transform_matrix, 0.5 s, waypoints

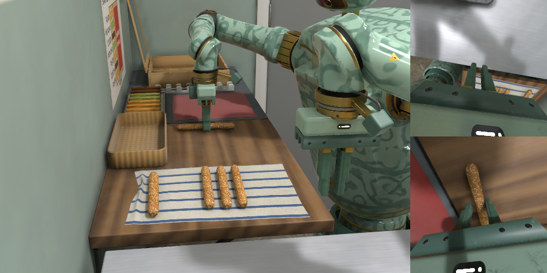R 418 -231 17, 0 1 -100, 32 95 0, 31. L 434 344 122, 0 1 -100, 95 -30 0, 12. Base. Camera 810 809 448, -32 -86 -39, -93 36 -2
right matrix: -0.949 0.316 -0.001 0.418 0.316 0.949 0.006 -0.231 0.003 0.005 -1.000 0.017; gripper: 0.031
left matrix: 0.303 0.953 -0.002 0.434 0.953 -0.303 0.005 0.344 0.005 -0.004 -1.000 0.122; gripper: 0.012
base: 0.000 0.000 0.000

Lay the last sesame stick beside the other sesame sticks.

right matrix: -0.948 0.317 -0.001 0.419 0.317 0.948 0.006 -0.231 0.003 0.006 -1.000 0.017; gripper: 0.022
left matrix: 0.303 0.953 -0.002 0.434 0.953 -0.303 0.005 0.344 0.004 -0.004 -1.000 0.122
